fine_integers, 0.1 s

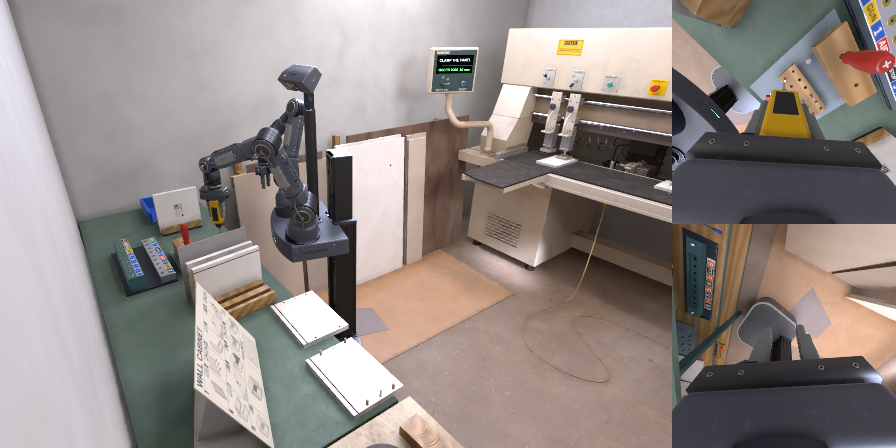R 152 -417 157, 0 0 -100, -71 -71 0, 34. L 427 82 230, 0 0 -100, 89 -46 0, 42. Base. Camera 398 1768 946, -26 -86 -43, -96 29 -1
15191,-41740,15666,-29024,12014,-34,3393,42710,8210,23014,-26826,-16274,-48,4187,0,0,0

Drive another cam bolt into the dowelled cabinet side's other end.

15113,-41672,15705,-29026,12023,-55,3393,42951,8172,22688,-26806,-16323,4,3186,4,24,-4
